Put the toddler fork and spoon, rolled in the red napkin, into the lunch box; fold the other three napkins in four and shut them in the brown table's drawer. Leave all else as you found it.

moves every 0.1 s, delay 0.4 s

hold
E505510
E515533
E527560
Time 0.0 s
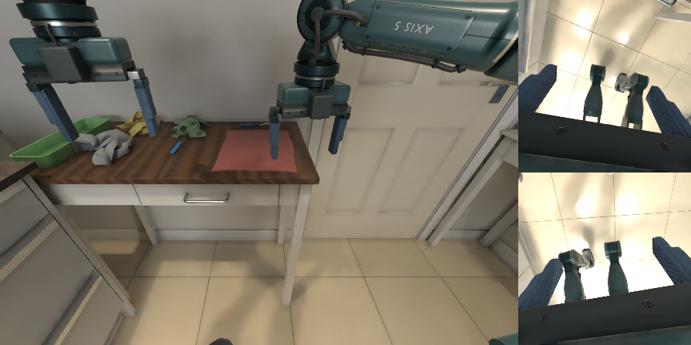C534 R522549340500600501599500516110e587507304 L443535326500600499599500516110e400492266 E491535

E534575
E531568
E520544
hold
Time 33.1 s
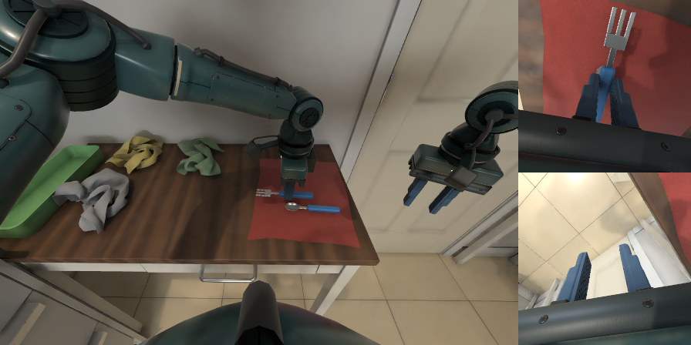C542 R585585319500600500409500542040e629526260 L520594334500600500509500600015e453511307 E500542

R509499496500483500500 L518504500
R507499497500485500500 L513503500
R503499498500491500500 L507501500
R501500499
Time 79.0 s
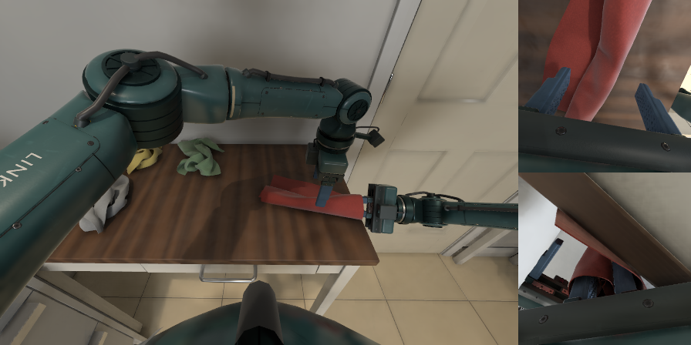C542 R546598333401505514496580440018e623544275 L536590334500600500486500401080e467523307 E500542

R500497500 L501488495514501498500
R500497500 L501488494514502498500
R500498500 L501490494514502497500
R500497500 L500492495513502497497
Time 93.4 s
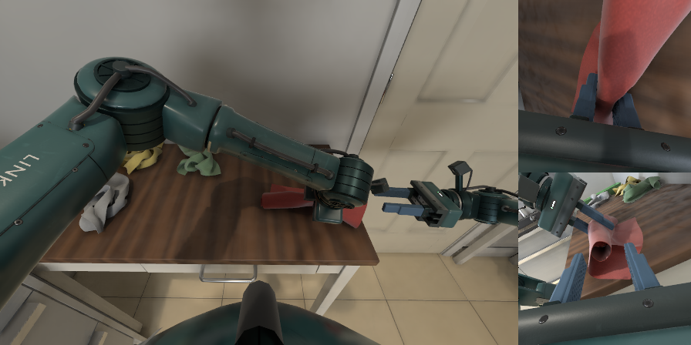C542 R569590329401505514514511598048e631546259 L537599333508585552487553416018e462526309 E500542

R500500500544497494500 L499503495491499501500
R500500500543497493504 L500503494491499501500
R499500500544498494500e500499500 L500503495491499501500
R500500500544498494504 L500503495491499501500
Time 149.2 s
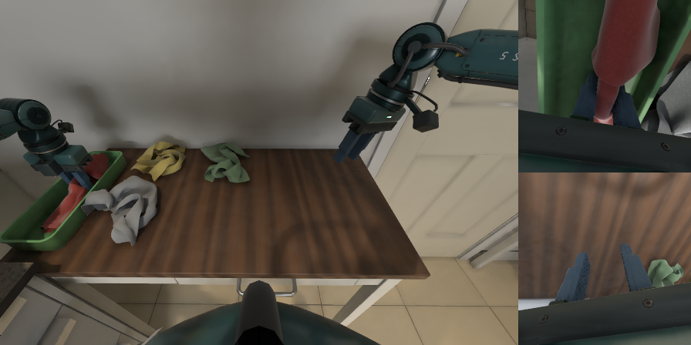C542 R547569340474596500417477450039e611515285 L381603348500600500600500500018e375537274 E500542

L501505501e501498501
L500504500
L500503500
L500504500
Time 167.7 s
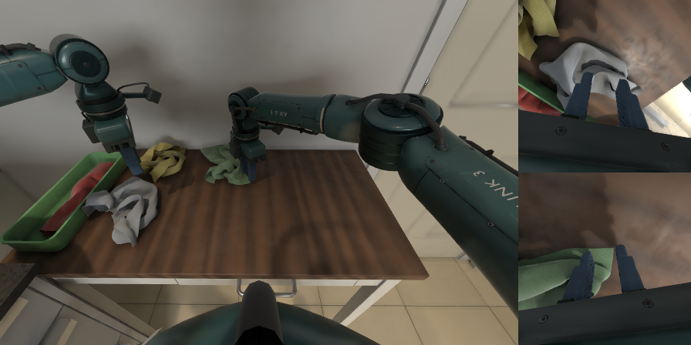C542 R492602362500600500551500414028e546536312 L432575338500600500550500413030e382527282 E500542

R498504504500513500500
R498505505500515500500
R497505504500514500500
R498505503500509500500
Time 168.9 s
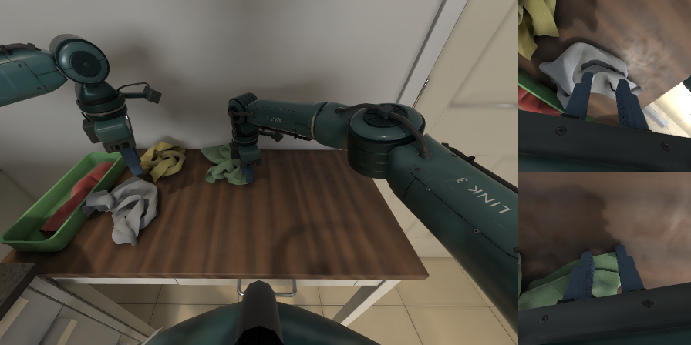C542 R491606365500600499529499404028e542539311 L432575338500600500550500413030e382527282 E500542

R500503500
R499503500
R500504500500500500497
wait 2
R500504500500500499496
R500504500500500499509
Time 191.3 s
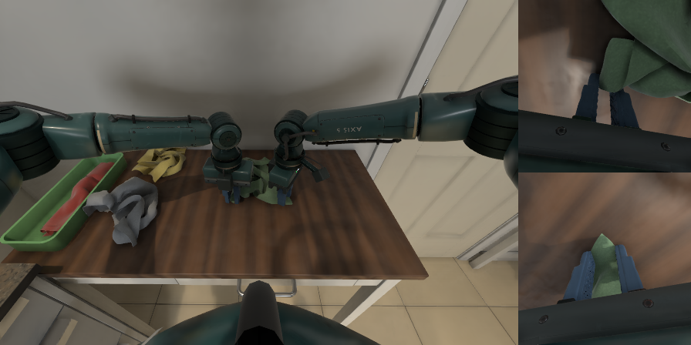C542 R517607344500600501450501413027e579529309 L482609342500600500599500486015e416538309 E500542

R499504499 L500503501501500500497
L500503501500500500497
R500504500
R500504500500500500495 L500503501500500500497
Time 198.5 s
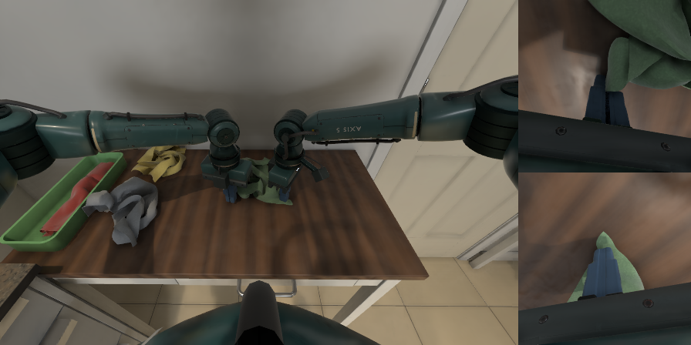C542 R517606344500600500450501414000e579529309 L481606341500600500595500468002e415537308 E500542

L494492498500514500500
L493494499500514500500e494495497
L492497500500514500500e494496497
L492500500500515501500e494499497
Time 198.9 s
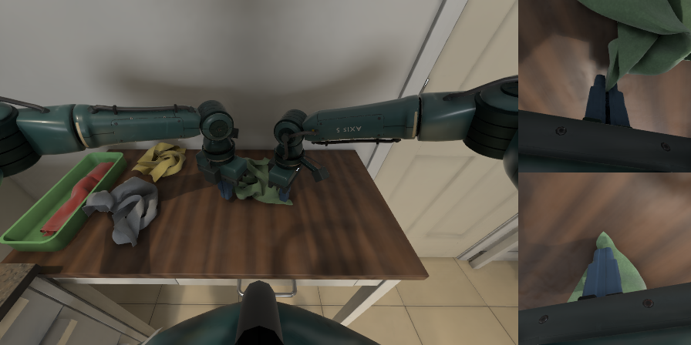C542 R517606344500600500450501414000e579529309 L479601340500600501586500448002e412535307 E500542

L491502501500515501500e494501497
L490502502500515500500e494500497
L489502502499514500500
L489502501500514500500
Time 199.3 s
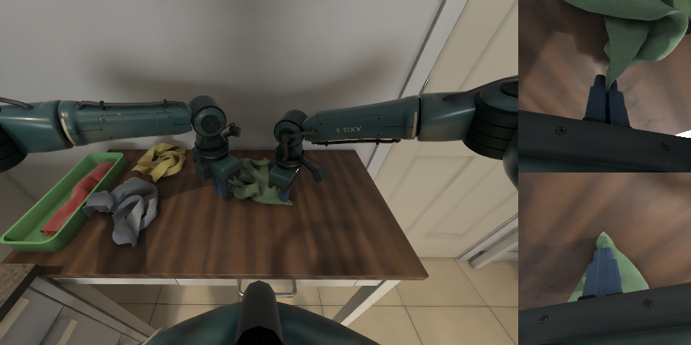C542 R517607344500600500450501414000e579529309 L476599340500600501573500431002e409534305 E500542

L489502501500515500500
L489502502500515500500
L490502502500514501500
L491502501500514501500
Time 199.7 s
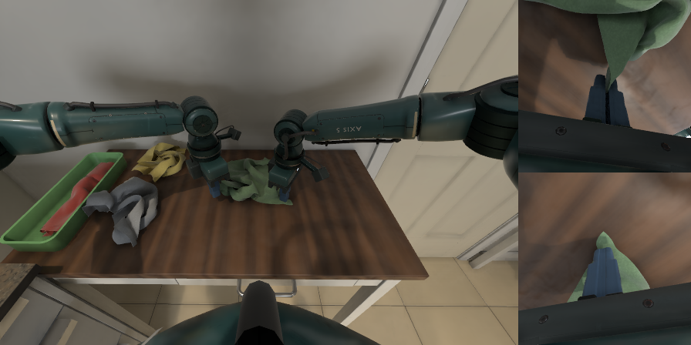C542 R517606344500600500450501414000e579529309 L471600340500600500555500417002e406534304 E500542

L492502501500515500500
L492502501500515500500
L493502501500515500500
L495501501500514500500
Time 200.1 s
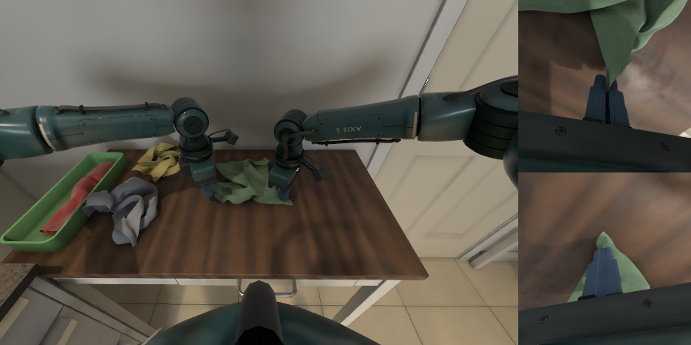C542 R517606344500600500450501414000e579529309 L467601341500600500535500406002e403535302 E500542

L498500501500508500500
hold
hold
hold
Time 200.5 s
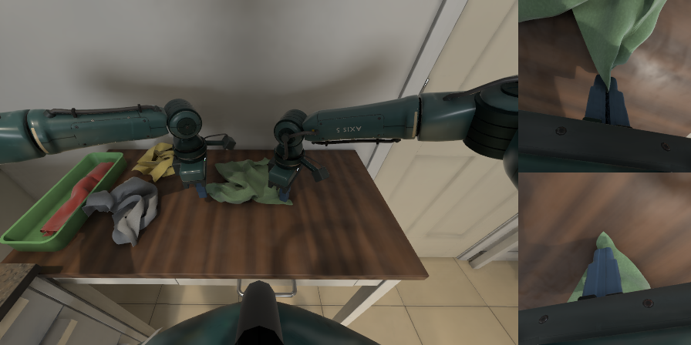C542 R517606344500600501450501414000e579529309 L463602341500600500513500401002e401536301 E500542

L498501500500501500500
L496501499
L494500499500501500500
L494500500500502500500
L494500500
L494500500
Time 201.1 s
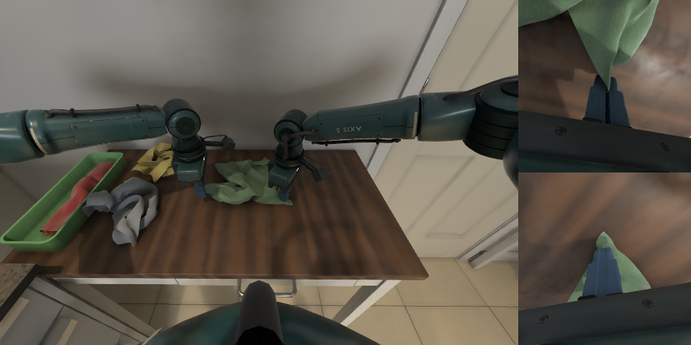C542 R517606344500600500450501414000e579529309 L463602342500600500508500400002e400536300 E500542

L494500500500501501500
L494501500
L495501500500501500500
L495500500
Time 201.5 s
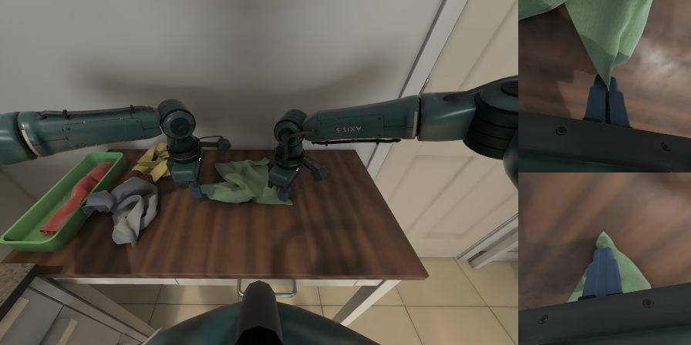C542 R517606344500600500450501414000e579529309 L460602341500600500506500400002e398536299 E500542

L494500500
L494500500500501500500e498496498
L494501499
L494500499500501500500
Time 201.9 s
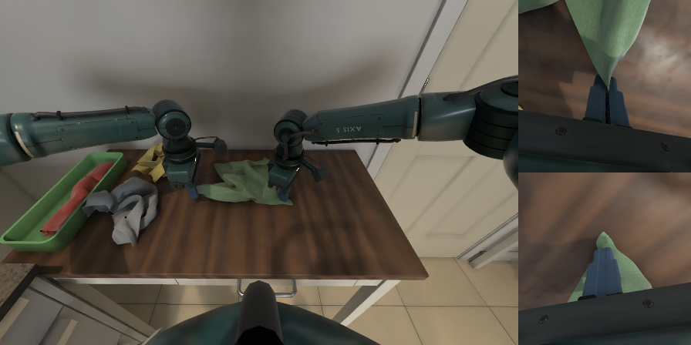C542 R517606344500600500450501414000e579529309 L458602341500600501505501400002e397536298 E500542

L495500500
L495500500499501500500
L494500500
L494500500500501500500
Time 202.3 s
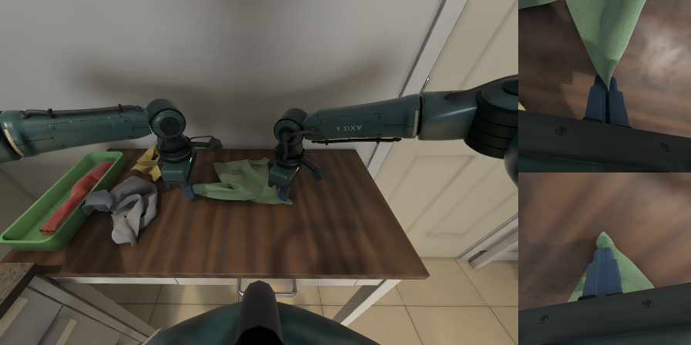C542 R517606344500600501450501414000e579529309 L455601341500600501504501400002e395534297 E500542

L494501500
L495501500500501500500
L495500500500502500500
L495500500
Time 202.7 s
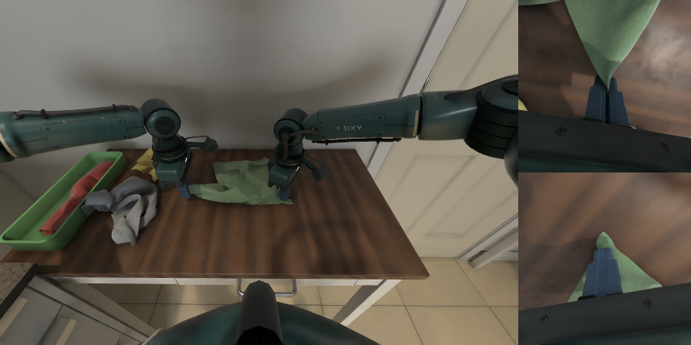C542 R517606344500600501450501414000e579529309 L453601341500600500503500400002e394535295 E500542

L496500500
hold
L499500500500501501500
hold
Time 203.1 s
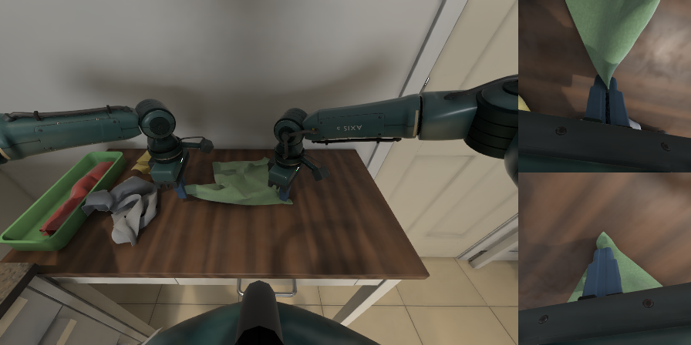C542 R517606344500600500450501414000e579529309 L450601341500600500501500400002e392535294 E500542

hold
hold
hold
R500498500500495500510 L502500500
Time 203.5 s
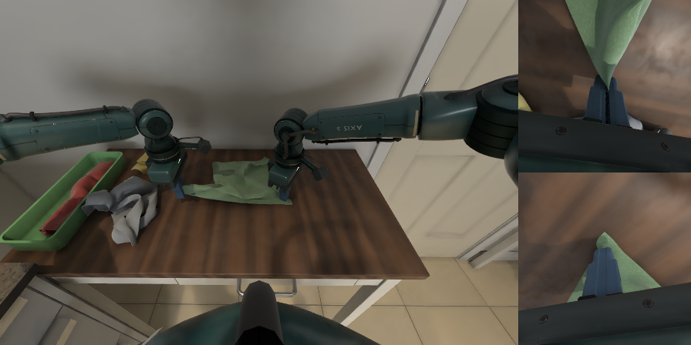C542 R517606344500600500450500414000e579529309 L449601341500600500500500400002e391535294 E500542

R501494501500490500520 L504500500
R501492501500488500500 L505500500
R500492501499488500517 L504500500
R500495501499488500500
R500499502500489500506
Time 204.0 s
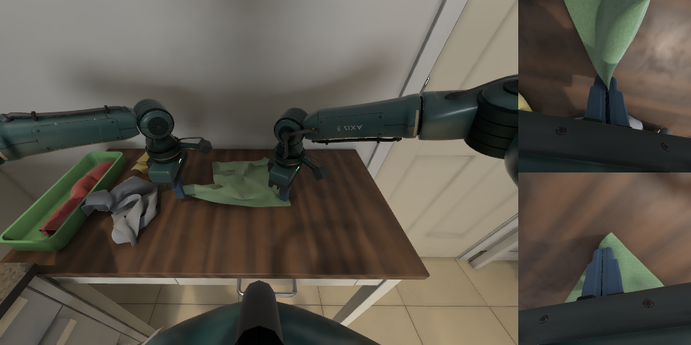C542 R517605344500600500454500411004e579529309 L450601341499600500500500400002e392535294 E500542

R501501502500489500500
R501501502500489500506
R501501502500489500500
R501501502500489501506
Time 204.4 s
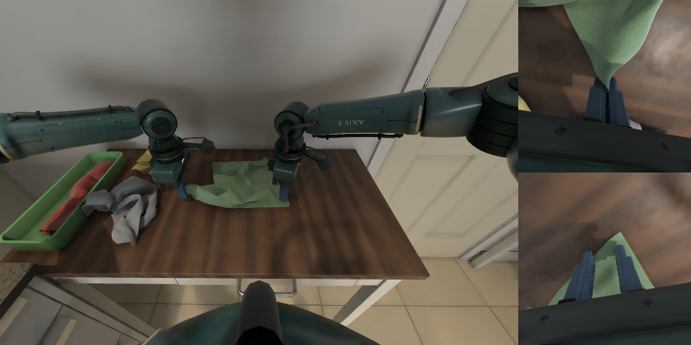C542 R517603344500600500471500404030e580528309 L451601341499600500500500400002e393535295 E500542

R500501501500488501500
R500500501500489500500
hold
R500500500500498500500
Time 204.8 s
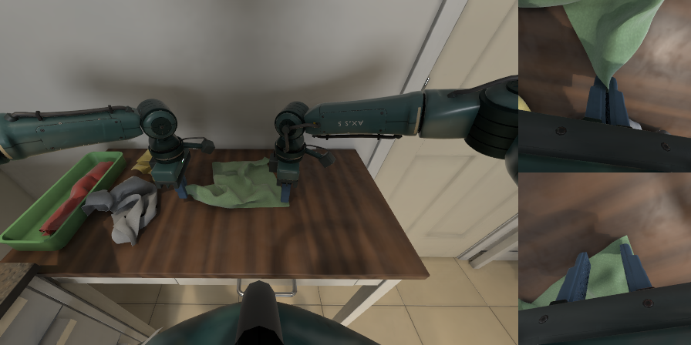C542 R517603345500600500488500401042e580529309 L451601341499600500500500400002e393535295 E500542

hold
hold
R499501499500499500500
R497503498500498500500
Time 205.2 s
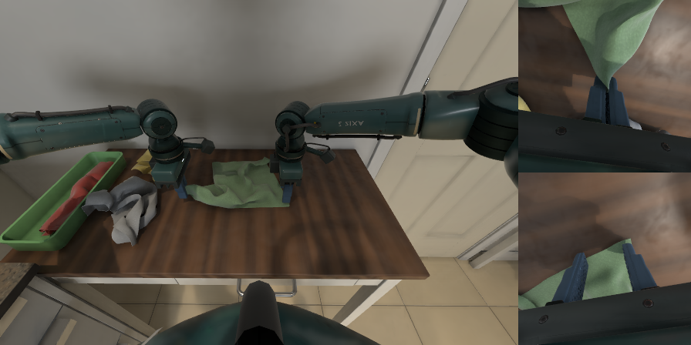C542 R517603345500600500500500400044e580529309 L451601341499600500500500400002e393535295 E500542

R495504497500497500500
R495504497500497500500
R495503497500497500500
R496503498
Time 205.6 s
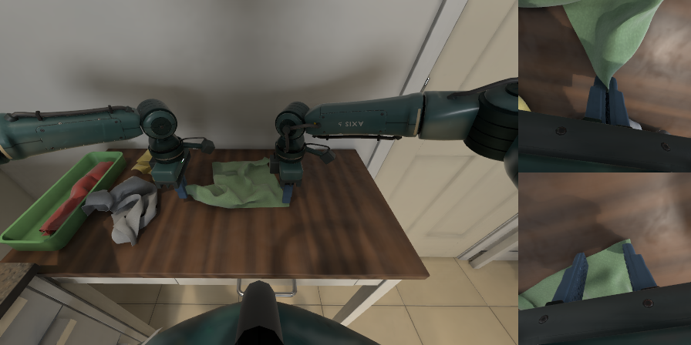C542 R517603345500600500501500400044e580529309 L451601341499600500500500400002e393535295 E500542

R498501499500499500500
hold
R500500500
hold
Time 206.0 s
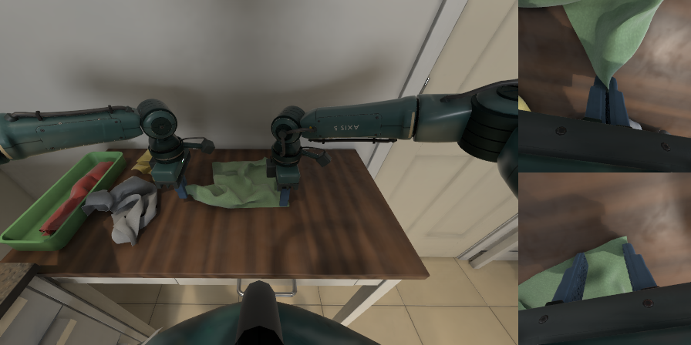C542 R515605344500600500506500400044e579530309 L451601341499600500500500400002e393535295 E500542

hold
R500502500
R500504500
R500504500
R500505500500500500497
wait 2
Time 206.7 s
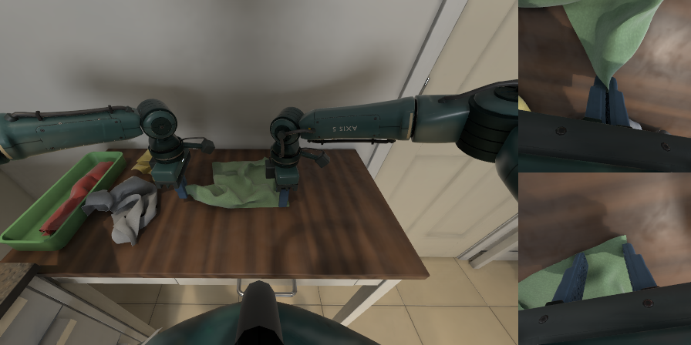C542 R514606344500600500506500400044e578531309 L451601341499600500500500400002e393535295 E500542

hold
hold
hold
R500505499500499500496
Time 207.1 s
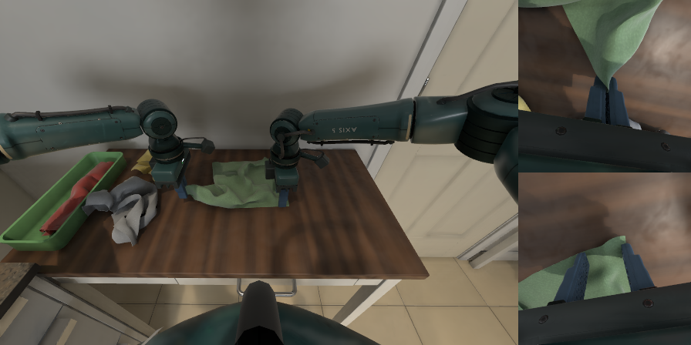C542 R514606344500600500506500400041e578531310 L451601341499600500500500400002e393535295 E500542

R500504500
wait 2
R501505500500500500496
R501505501
R501504501500500500495
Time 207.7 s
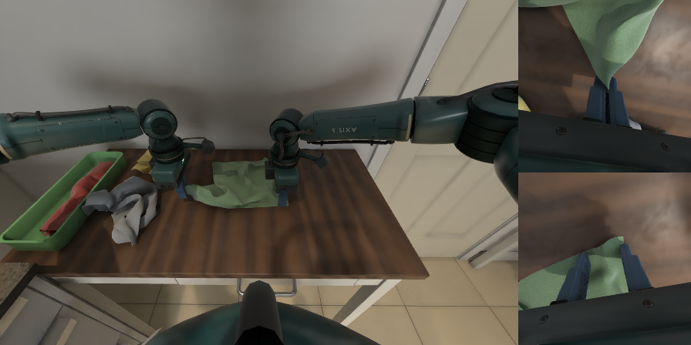C542 R514606344500600500507500400037e578531310 L451601341499600500500500400002e393535295 E500542

R501505501
R501505501500500500495
R501505502
R501504502500501500495
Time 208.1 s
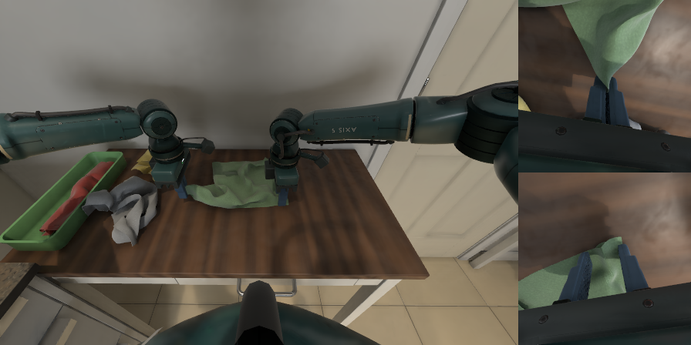C542 R514606344500600500507500400033e578531310 L451601341499600500500500400002e393535295 E500542

R501505502
R500505502500500500494
R500504502
R501505502499500499496
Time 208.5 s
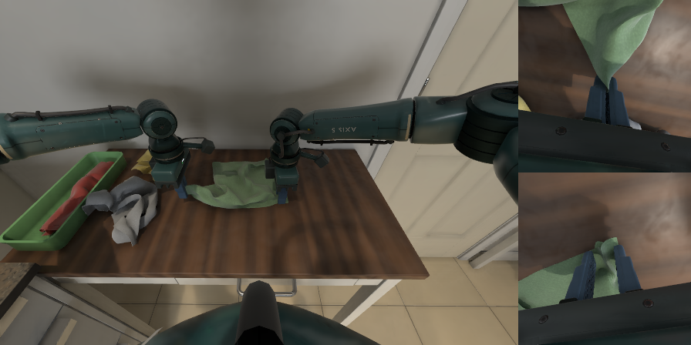C542 R514606345500600500507500400024e578531310 L451601341499600500500500400002e393535295 E500542

hold
R501504501500500500497
R501505501
R500505501500500500497
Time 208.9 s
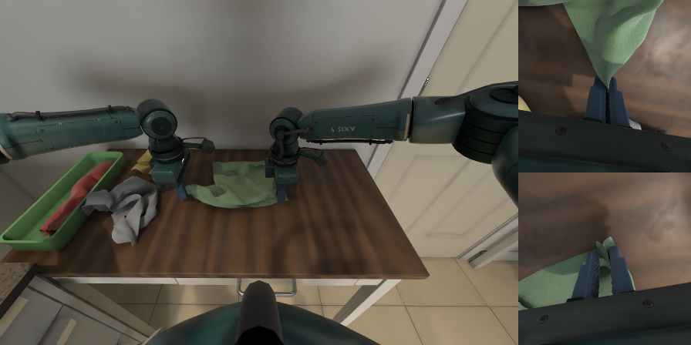C542 R514606345500600501507501400014e578531310 L451601341499600500500500400002e393535295 E500542

hold
hold
R501504500
R501504501500500500497
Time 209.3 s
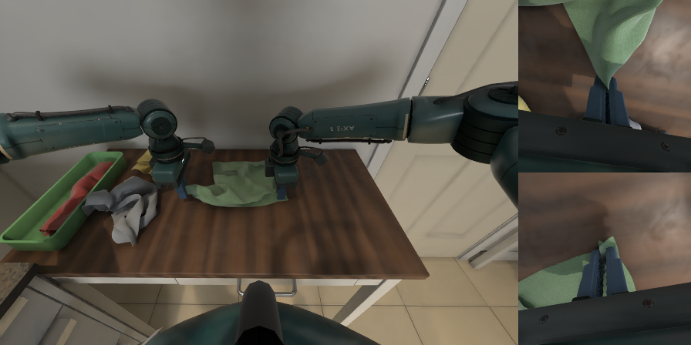C542 R514606346500600500507500400006e577531310 L451601341499600500500500400002e393535295 E500542

hold
hold
R501505500500500500504
hold
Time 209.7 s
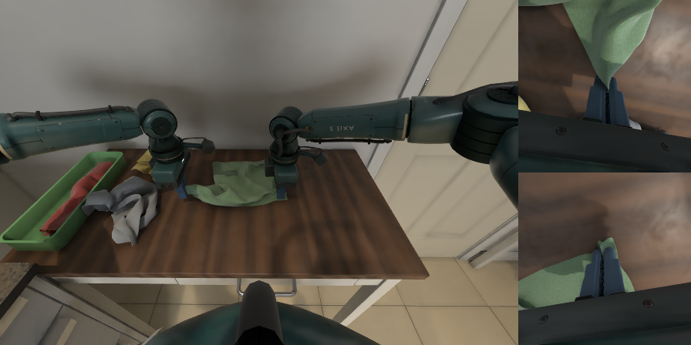C542 R514606346500600500507500400002e577531310 L451601341499600500500500400002e393535295 E500542

hold
hold
hold
R503495498 L503489499
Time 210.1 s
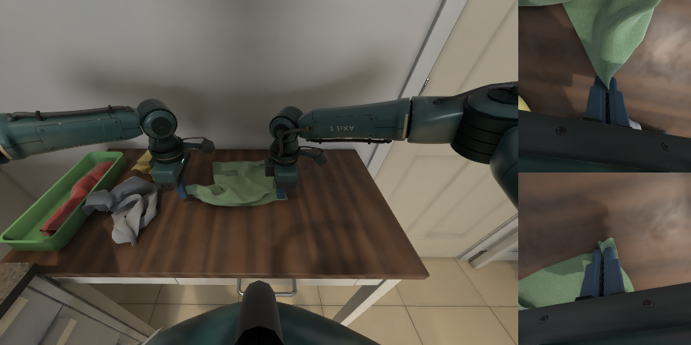C542 R514606346500600501507501400002e577532310 L451601341499600500500500400002e393535295 E500542

R506484495 L505477498
R509471493 L507466497
R510464492 L509460497e504481501
R512462492 L510458496e506479502
R513463491 L511460496e507481502
R515466491501501500500 L513463495501500499500e506484501
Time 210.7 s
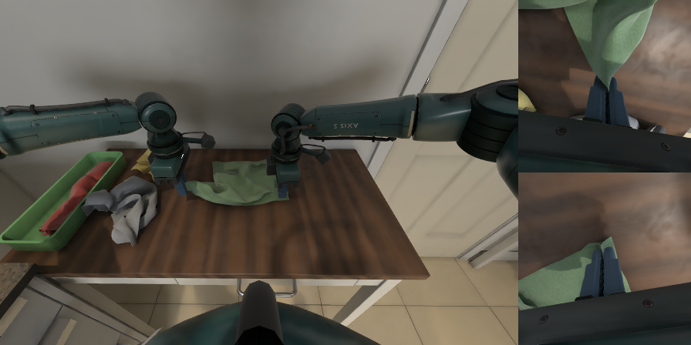C542 R516603345500600501507501400002e579530309 L452596340499600500500500400002e393533294 E500542

R517468491502501500500 L516465494503500499500e507484501
R519467490503501499500 L519466492503500500500e509483502
R521466489503502499500 L520466491503500500500e512482503
R522466489503502500500 L522466491504500500500e513482503
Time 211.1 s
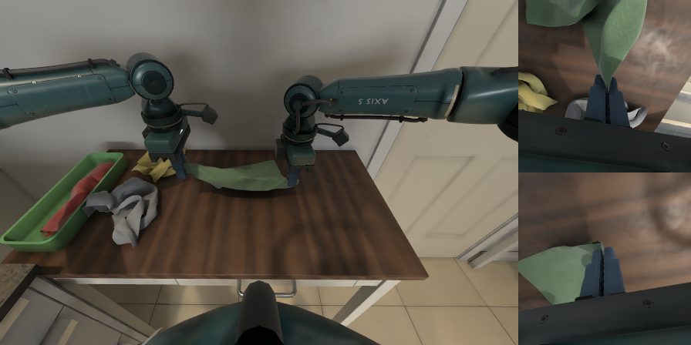C542 R521587341500600501507501400002e586522305 L456580339499600500500500400002e395526295 E500542

R523467488503502500500 L522466491504500500500e514481502
R523469489503501500500 L522468491503500500500e515481502
R522470490503501500500 L521470491504500500500e515482501
R520473491503502500500 L520473492504500500500e515483501
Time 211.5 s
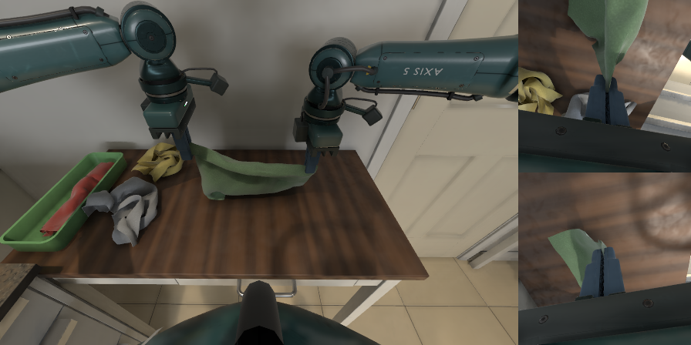C542 R529573337500600506505506400002e595514298 L464564336500600505500505400002e399518296 E500542

R518476492504502500500 L517476493504500500500
R514481494504501500500 L514480494503500500500
R511486495503501499500 L510485496503500499500
R506492498 L506492498
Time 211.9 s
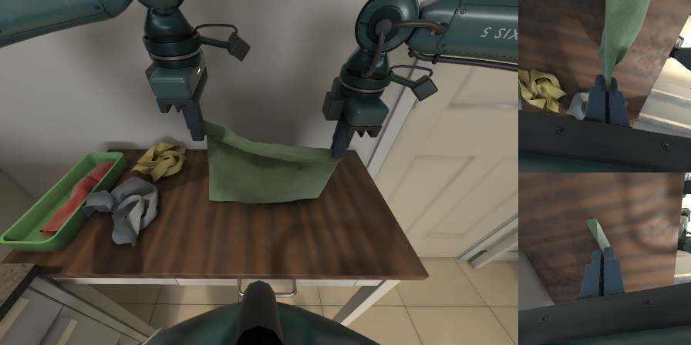C542 R539558332500599511503511401002e604510289 L474550332500599511500511401002e405510297 E500542

L501498500501500500500
hold
hold
hold
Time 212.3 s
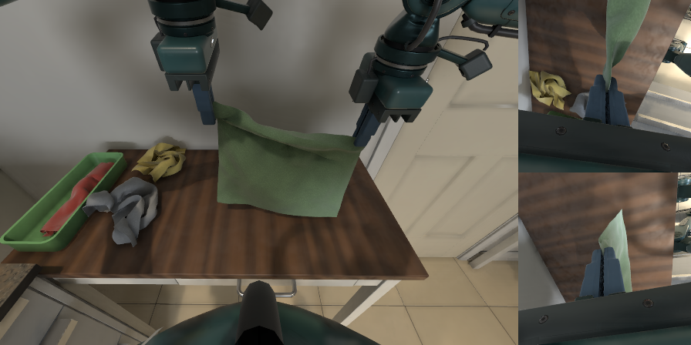C542 R545550329500599516501516401002e609508283 L480541329500599516500516401002e410504297 E500542

hold
hold
hold
hold
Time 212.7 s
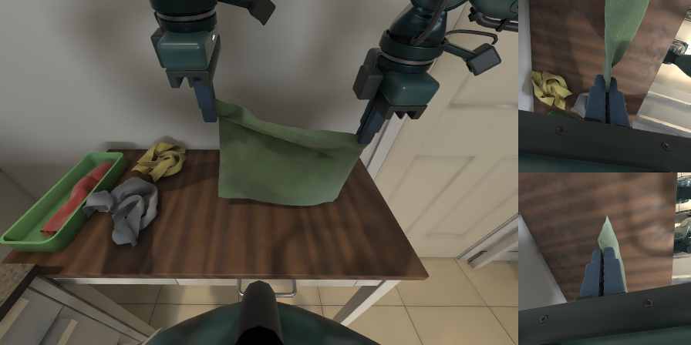C542 R546549329501599516500516401002e610508283 L480540329500599517500517401002e411504297 E500542

hold
hold
hold
hold
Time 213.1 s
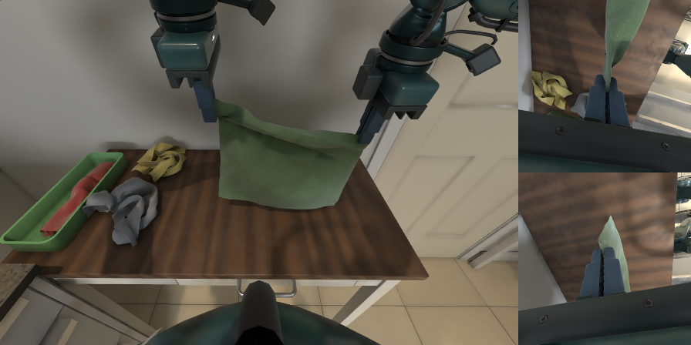C542 R546549329501599516500516401002e610508283 L480540329500599517500517401002e411504297 E500542

hold
hold
hold
hold
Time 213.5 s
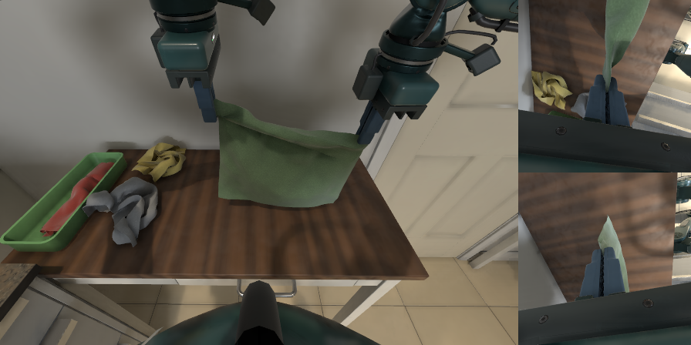C542 R546549329501599516500516401002e610508283 L480540329500599517500517401002e411504297 E500542

hold
hold
hold
hold
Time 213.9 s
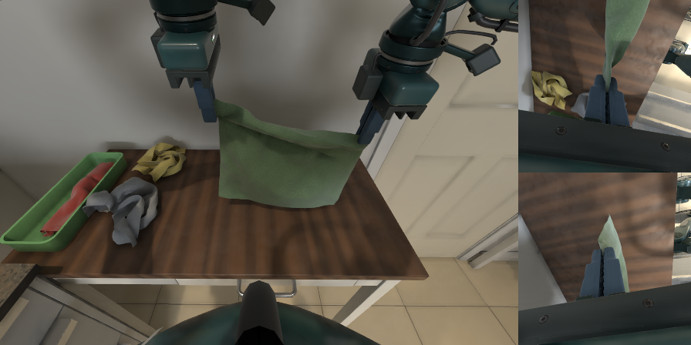C542 R546549329501599516500516401002e610508283 L480540329500599517500517401002e411504297 E500542

hold
hold
hold
hold
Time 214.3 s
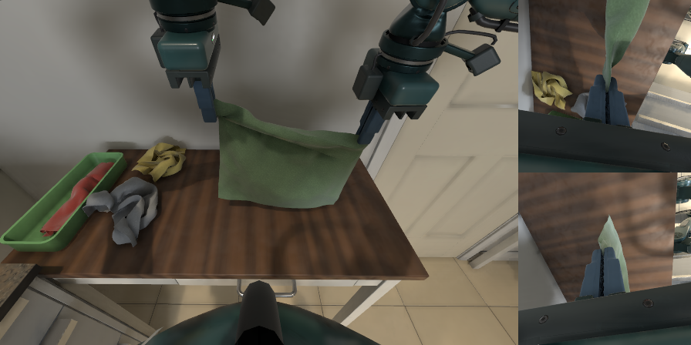C542 R546549329501599516500516401002e610508283 L480540329500599517500517401002e411504297 E500542

R500500493499500500500 L500503493498500500500
R500501486497500500500 L500506486496500500500
R500501479496500501500 L500509479496500500500
R500501475495500501500 L500510475496500500500
R500501472495501500500 L501512472495500500500e494501497
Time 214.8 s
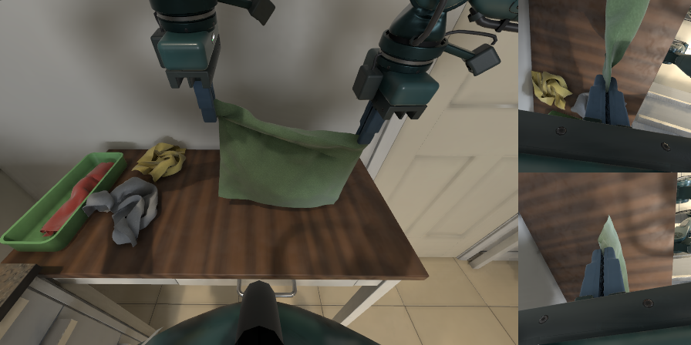C542 R546549329501599516500516401002e610508283 L480540329500599517500517401002e411504297 E500542

R500501471495500500500e506497491 L500513471495500500500e495500497
R501502471495500500500 L500514472495500500500
R501502473495500500500 L500514474495500500500
R500502479496500500500 L500514478495500500500
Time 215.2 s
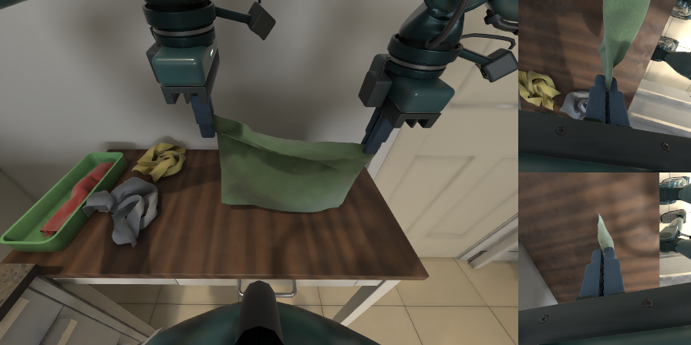C542 R546550321500599511500511401002e612508281 L480544321500599512500512401002e409505296 E500542

R500503485496500500500 L500513484495500500500
R500506495497500500500 L500512495
R500509504 L500512505
R500511511 L500512511
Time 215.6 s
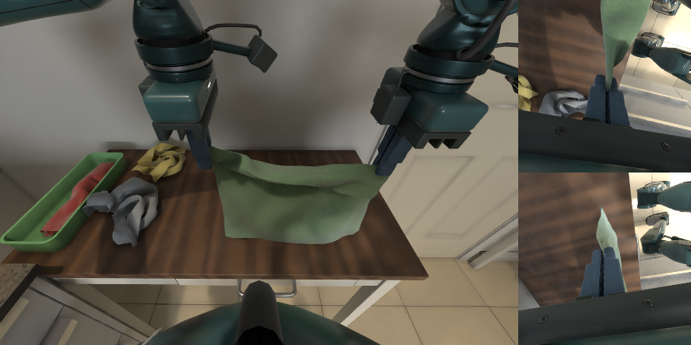C542 R546551308500600504500504400002e614508277 L480550308500600505501505400002e407506296 E500542

R500513513 L500512514
R500513515 L500512515
R500513515 L500512515
R500513515 L500512515e501504502
